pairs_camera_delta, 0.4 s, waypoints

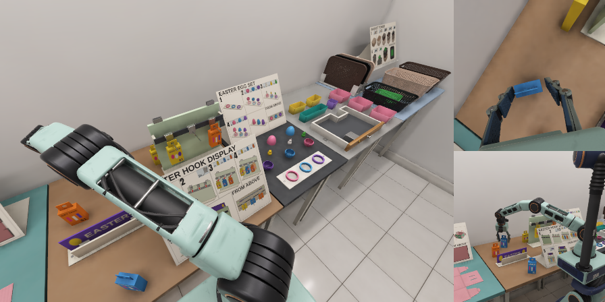R -525 99 789, 4 47 88, 99 11 -11, 78. Base. Camera 694, 0 -72 -70

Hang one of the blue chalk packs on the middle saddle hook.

position x=+0 y=+0 z=+0 grip=-29 | base forward=+0 left=+0 turn_left=+0.0
